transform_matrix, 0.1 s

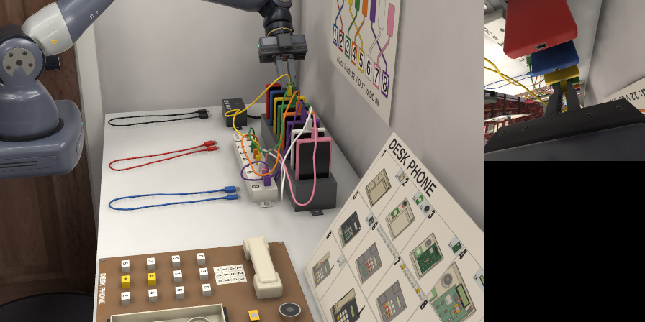R 667 -5 979, 1 -71 -70, 100 0 1, 11. Base. Camera 312 -1496 1535, 14 88 -44, 99 -17 -1
matrix: 0.012 1.000 0.008 0.667 0.699 -0.003 -0.715 -0.005 -0.715 0.014 -0.699 0.979; gripper: 0.011
base: 0.000 0.000 0.000

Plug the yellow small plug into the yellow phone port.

matrix: 0.007 1.000 0.004 0.666 0.707 -0.002 -0.707 -0.005 -0.707 0.008 -0.707 0.967; gripper: 0.000
